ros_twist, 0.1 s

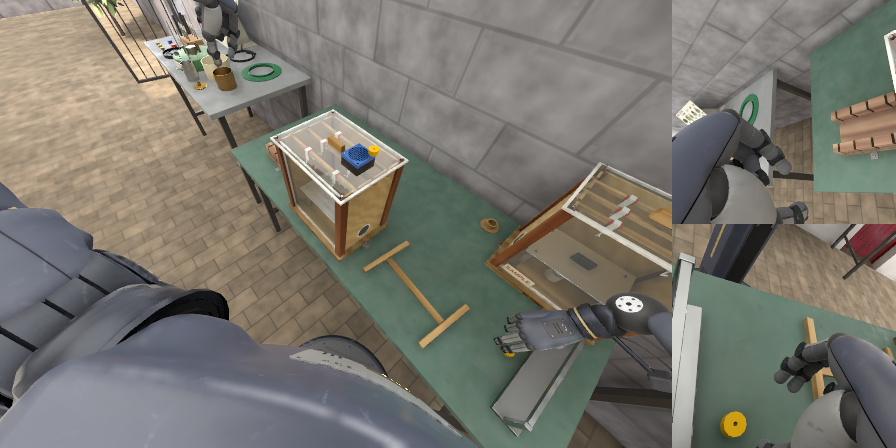R 332 -369 794, 0 0 -100, -48 88 0, 52, tips 15 13 124, 24 80 126, 6 80 126, -10 41 66, -22 39 60. L 548 439 1224, 0 31 -95, -100 0 0, 16, tips 15 -25 124, 16 -68 126, 6 -43 74, -10 -40 66, -21 -39 59. Base. Head 21 56. Camera 116 25 1417, 52 20 -83, 36 -93 0

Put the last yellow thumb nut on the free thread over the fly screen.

right_twist: {linear: {x: -0.022, y: -0.036, z: -0.063}, angular: {x: 0.04, y: -0.02, z: 0.00}}
right_gripper: {position: 0.052}
right_thumb: {thumb_x: 0.000, thumb_y: 0.000, thumb_z: 0.000}
right_index: {index_x: 0.000, index_y: 0.000, index_z: 0.000}
right_middle: {middle_x: 0.000, middle_y: 0.000, middle_z: 0.000}
right_ring: {ring_x: 0.000, ring_y: 0.000, ring_z: 0.000}
right_little: {little_x: 0.000, little_y: 0.000, little_z: 0.000}
left_twist: {linear: {x: 0.000, y: 0.000, z: 0.000}, angular: {x: 0.00, y: 0.00, z: 0.00}}
left_gripper: {position: 0.016}
left_thumb: {thumb_x: 0.000, thumb_y: 0.000, thumb_z: 0.000}
left_index: {index_x: 0.000, index_y: 0.000, index_z: 0.000}
left_middle: {middle_x: 0.000, middle_y: 0.000, middle_z: 0.000}
left_ring: {ring_x: 0.000, ring_y: 0.000, ring_z: 0.000}
left_little: {little_x: 0.000, little_y: 0.000, little_z: 0.000}
cmd_vel: {linear: {x: 0.000, y: 0.000}, angular: {z: 0.00}}
head: {pan: 0.00, tilt: 0.00}
